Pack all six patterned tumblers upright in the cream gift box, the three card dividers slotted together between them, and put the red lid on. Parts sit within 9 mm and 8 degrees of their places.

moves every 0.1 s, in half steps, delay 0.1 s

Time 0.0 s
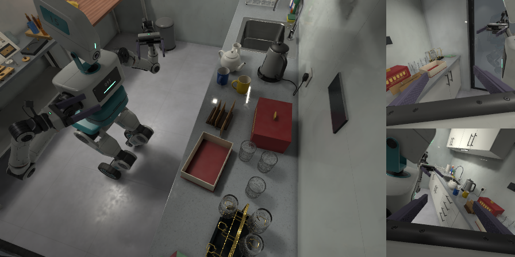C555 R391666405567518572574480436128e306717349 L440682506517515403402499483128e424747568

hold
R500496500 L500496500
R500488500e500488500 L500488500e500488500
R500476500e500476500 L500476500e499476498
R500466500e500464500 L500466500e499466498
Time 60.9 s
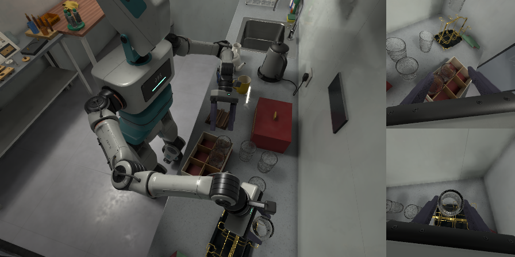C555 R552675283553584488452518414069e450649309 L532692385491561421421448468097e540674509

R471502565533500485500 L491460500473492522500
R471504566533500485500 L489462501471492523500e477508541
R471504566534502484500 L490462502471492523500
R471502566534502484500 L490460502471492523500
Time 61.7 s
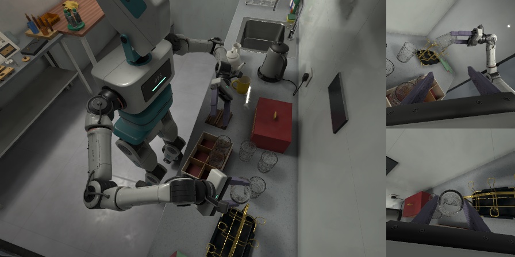C555 R540676311572565524461567437069e424666302 L528675386488520403448415489097e530679524

R470500563534500484500 L495472503480494514500
R470498563533500485500 L496482502487496510500
R472498562533500485500 L498490501494498505500
R472498562534500484500e435510506
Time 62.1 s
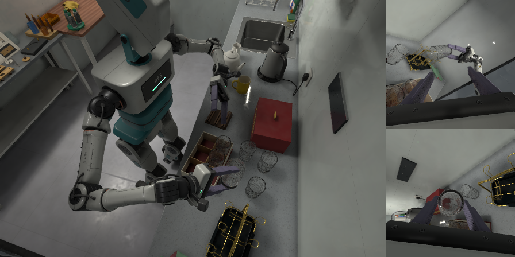C555 R534676325579547538470585456069e410671303 L527671386491508401455411497097e528680526

R471498560534502484500e435506508
R470496558533502485500
R471498560533500485500
R471496560533500485500
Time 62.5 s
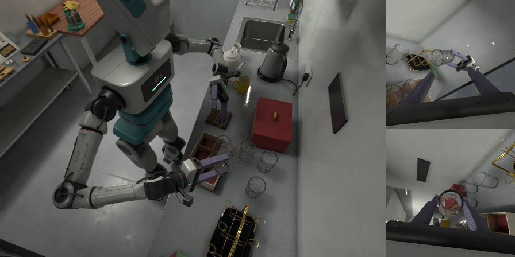C555 R527676338584527547481596480069e397673305 L527670386490508401455411497097e528680526

R471496560534500484500
R470496558534500482500
R470498558532502483500
R469498556533502485500
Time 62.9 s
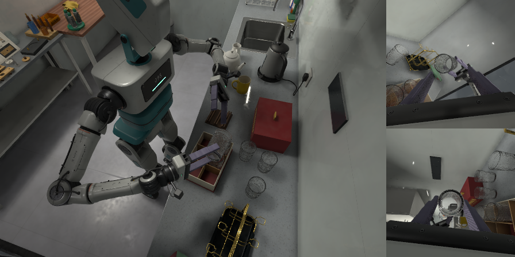C555 R521676351587504550493600504069e388681311 L527670386490508401455411497097e528680526

R470500554531500486500
R473504546529500486500
R481508535522500490500
R488514521513500494500
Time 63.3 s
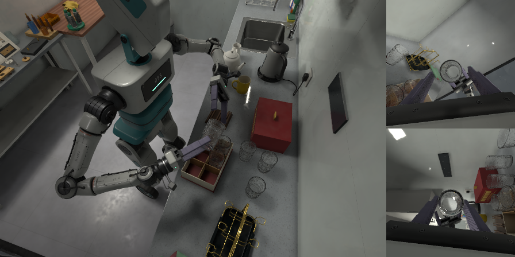C555 R515677361587485548503597525069e382697324 L527670386490508401455411497097e528680526

R493514510
hold
R501500502
R501498502501500497500
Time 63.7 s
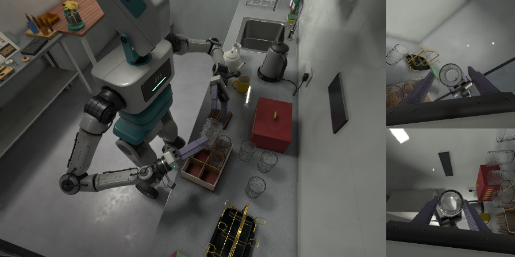C555 R514679362586484548504596527069e381699327 L527670386491508401455411497097e528680526

hold
hold
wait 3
L500502500
hold
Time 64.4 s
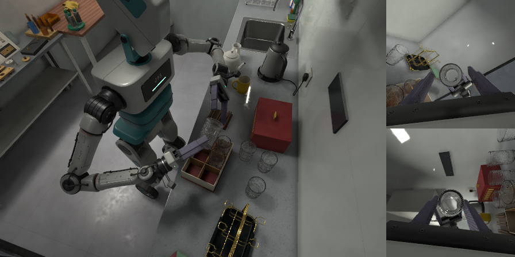C555 R514679362586483547505596527069e382700328 L527670386491508401455411497097e528680526

hold
hold
L493504490
L487506477500500500495
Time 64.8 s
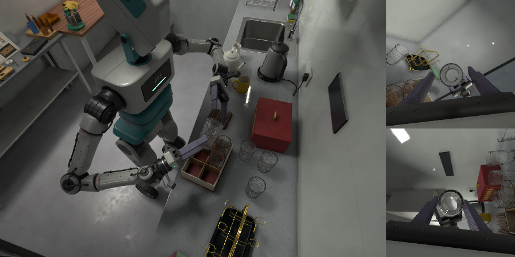C555 R514679362586483547505596527069e382700328 L527671385491508401455411497097e528681526

L481508465
L478512457
L480512461
L485510474
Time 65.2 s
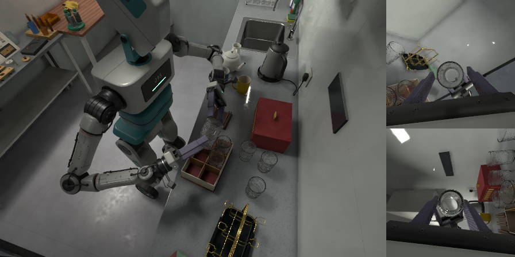C555 R514679362586483547505596527069e382700328 L522673377490508401455411497092e529689516

L492504488
L498502496
hold
L500500500498500501476
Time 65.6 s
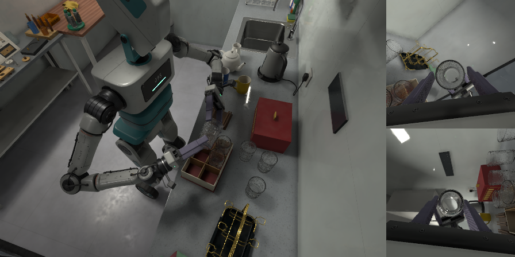C555 R514679362586483547505596527069e382700328 L521674375491508401455411497092e529691514

hold
hold
hold
hold
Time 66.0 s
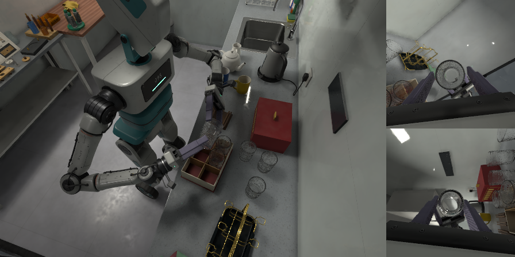C555 R514679362586483547505596527069e382700328 L521674375491508401455411497077e529691514

hold
R500500500500500500521
hold
hold
hold
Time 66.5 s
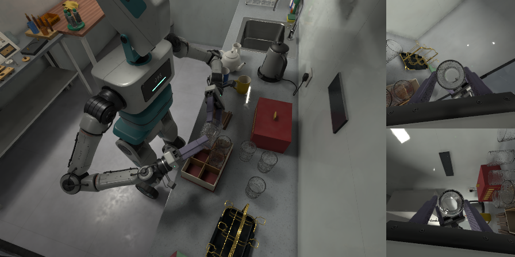C555 R514678362586483547505596527090e382700328 L521674375491508401455411497076e529691514

R499502498 L501496502
R495502489 L504494509500500500500
R491502480498498501500 L508492518502500499500e507470523
R495506469491498504500 L508498523506502495500e510462526
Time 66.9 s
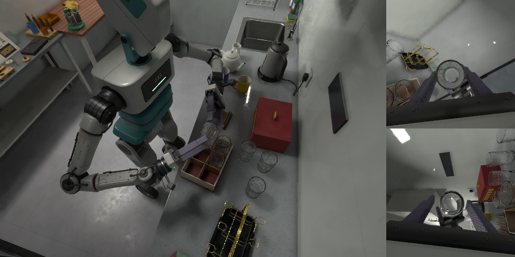C555 R513679360586483548504596526090e381700328 L522674377491510401455411496076e530688516

R503512463485496505500 L504506522514502491500e510468517
R515516466477494508500 L498512514521502488500e513474500
R524522471471492509509 L493516508525502484500
R532526478468492511500 L490522502529502482500
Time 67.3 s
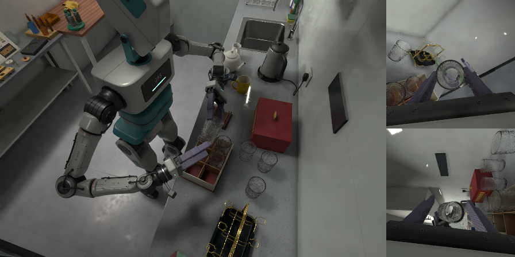C555 R516682353584496553498599510090e384692320 L522676381491526404446418483076e533682517

R538528482466492512500 L488524499529502482500
R540528486466492512500 L485524496529502482500
R541528488466492512500 L484526494527502483500
R540528490466492512500 L484524494527504483500
